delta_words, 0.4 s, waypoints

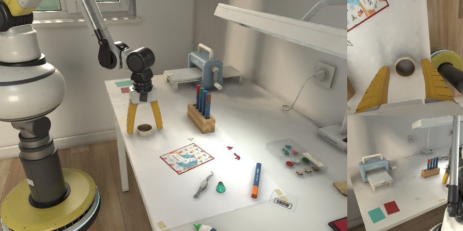R -102 517 872, 1 100 0, -95 1 -33, 88. Camera 1280, 0 46 89, 100 0 0

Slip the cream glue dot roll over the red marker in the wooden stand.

R down 7 close 16
